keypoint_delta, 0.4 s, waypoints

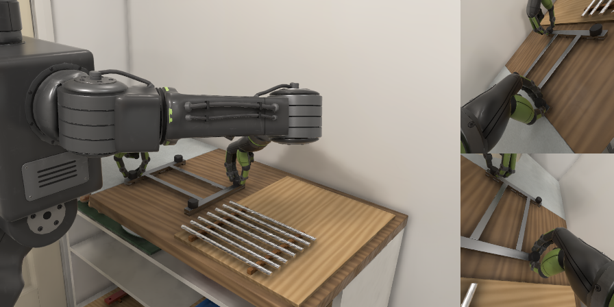R 41 490 1057, 1 100 0, -54 1 84, 18, tips 14 30 124, 23 64 125, 5 64 124, -9 40 60, -21 40 55. L -246 491 1076, -1 100 0, -88 -1 -47, 18, tips 16 -31 123, 24 -64 125, 6 -64 124, -10 -40 60, -21 -40 55. Base. Camera 524, 1 37 93, 100 -4 0

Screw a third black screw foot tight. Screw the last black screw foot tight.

R501500500482500509514499490t503512497i499491498m501495499r499501497l500501497 L500499501510500517491500481t500481493i498510496m499509496r500499496l500499497 B500500500
